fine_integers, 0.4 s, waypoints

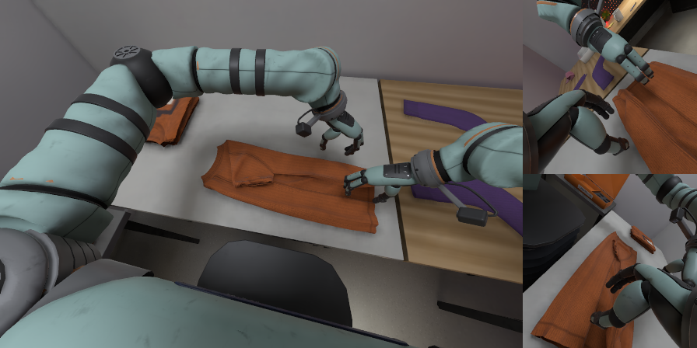R 345 -170 879, -14 0 -99, 19 98 -2, 46, tips 13 10 105, 17 69 105, 4 69 105. L 450 -101 898, -1 1 -100, 0 100 1, 46, tips 12 -10 104, 18 -68 105, 4 -69 105. Base. Head 12 52. Camera 173 14 1271, 42 13 -90, 20 -98 -5
34525,-16976,87927,-2936,-29912,144,4584,1273,1040,10457,1747,6911,10538,389,6857,10548,45025,-10135,89761,-70,-31364,-101,4561,1216,-1040,10445,1799,-6843,10497,371,-6878,10539,0,0,0,2103,9065

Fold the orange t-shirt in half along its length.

30535,-19659,85032,-876,-30281,83,4608,1276,941,10471,1745,6963,10500,388,6878,10551,43858,-18968,85654,-756,-31426,-2,4565,1228,-1006,10447,1796,-6863,10498,374,-6895,10541,-1,0,-1,2126,9044
